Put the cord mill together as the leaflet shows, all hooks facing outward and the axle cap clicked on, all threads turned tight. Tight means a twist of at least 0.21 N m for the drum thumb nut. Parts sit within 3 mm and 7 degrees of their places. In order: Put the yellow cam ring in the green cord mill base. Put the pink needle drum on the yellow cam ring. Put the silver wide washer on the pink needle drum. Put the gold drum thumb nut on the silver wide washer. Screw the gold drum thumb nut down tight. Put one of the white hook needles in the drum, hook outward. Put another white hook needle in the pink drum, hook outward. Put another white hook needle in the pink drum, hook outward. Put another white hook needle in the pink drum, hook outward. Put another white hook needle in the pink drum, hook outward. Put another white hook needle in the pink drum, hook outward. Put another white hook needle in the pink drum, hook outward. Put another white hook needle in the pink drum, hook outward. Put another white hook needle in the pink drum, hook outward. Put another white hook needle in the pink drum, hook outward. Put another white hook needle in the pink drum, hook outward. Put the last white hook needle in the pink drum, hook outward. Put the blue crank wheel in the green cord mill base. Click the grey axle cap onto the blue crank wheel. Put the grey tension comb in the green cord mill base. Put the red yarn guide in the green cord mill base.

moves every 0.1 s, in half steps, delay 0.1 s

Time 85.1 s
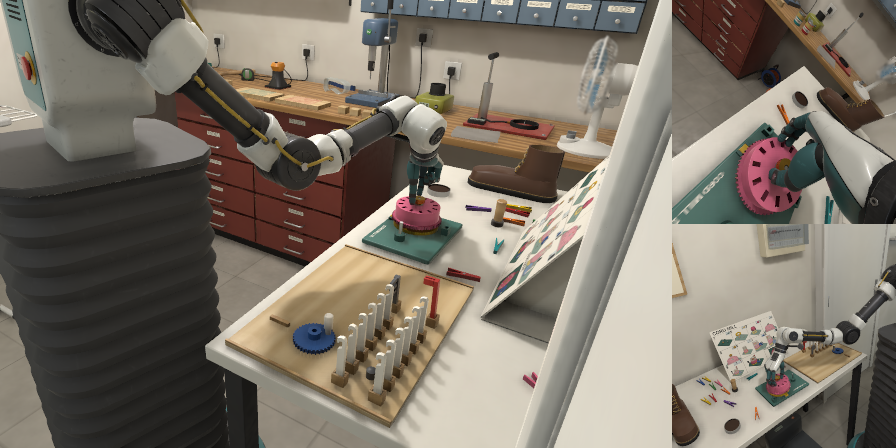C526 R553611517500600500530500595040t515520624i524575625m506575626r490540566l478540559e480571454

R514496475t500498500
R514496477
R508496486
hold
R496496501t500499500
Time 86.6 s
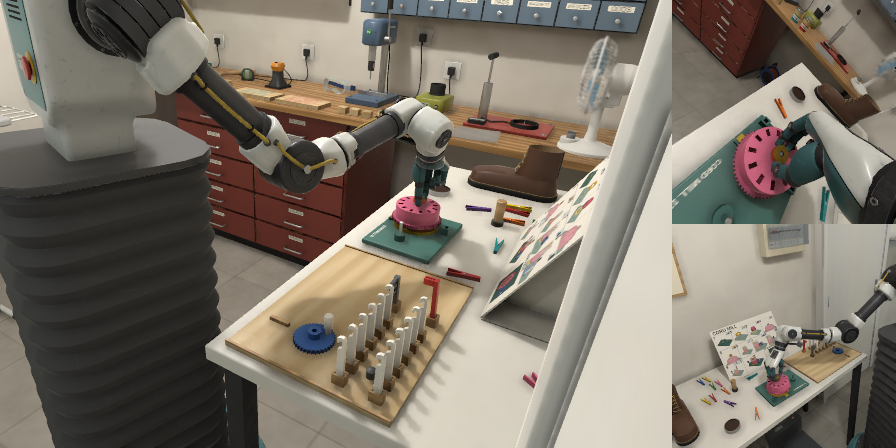C526 R556611512500600500532500595020t515529624i524564625m506563625r490540565l479540558e481571451

R496496499500544500500t504530488i497483494m499485493r500500497
R495496497500562500500r500500497l500500498
R493496497500572498500l500500498
R493496497498574498500m500484493r500500497l500500498
R493496495498574500500
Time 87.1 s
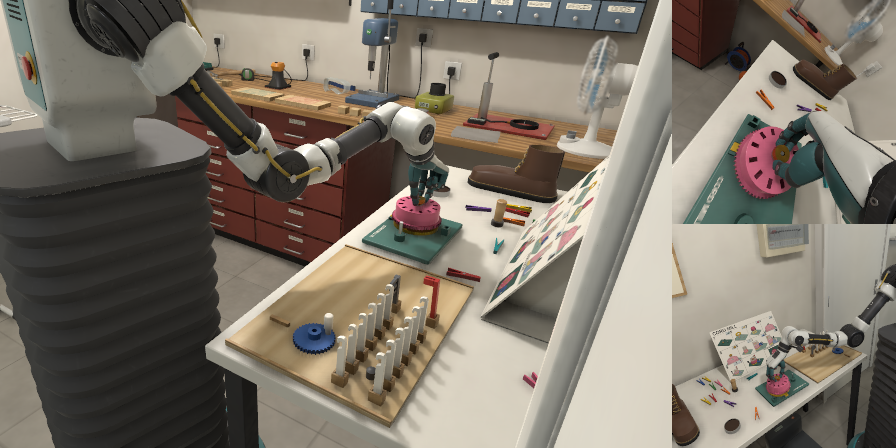C526 R556611512500600501570500571018t514531623i523563625m505565625r490540561l479540555e472577454

R493496495498576500500t506528489m500483493r500501497l500501498
R493496495498574500500
R491496495498572500500
R491496494498558500500t507525490m499480492r500501499l500501498
R491496494498542500500t508523491i497484495
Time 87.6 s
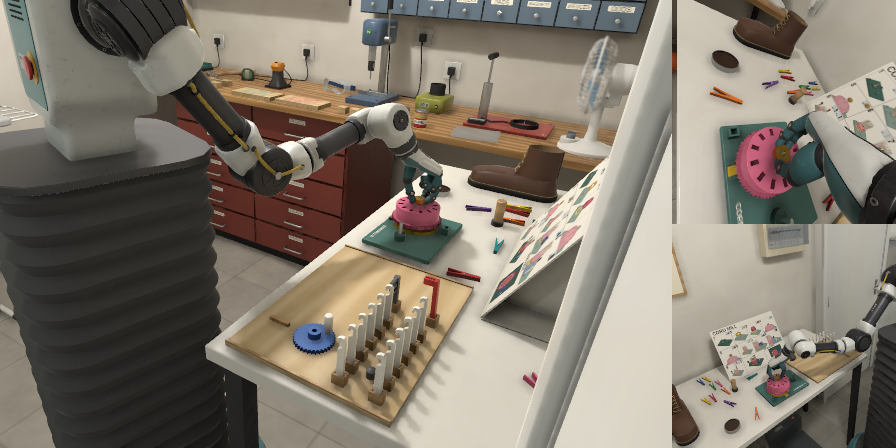C526 R555611513500600501598500517018t511533623i524563625m507567626r490541558l479541552e466575463

R492496491496522501500t510522492i497485495r499501499
R492496491496510501500t510520492i497486495m498480491r499501499
Rt511519493m498481492
Rt511517494i496487495r500502499
Rm500483493
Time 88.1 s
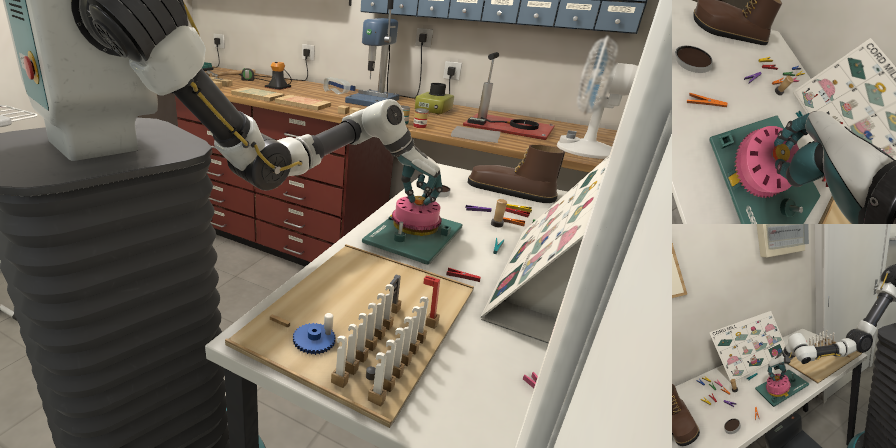C526 R555611513500600501600500504016t512534623i526564625m505566626r490542556l478542551e465575464

Rt504508498i497493498m500491497r500501500
Rt498500500i500499500m500499500r500499500
R495494493t498498500i500502500m500502500
Rt499496500i500503500m500504500r500499500
Rt500489500i500509499m500509499r500499502l500499501
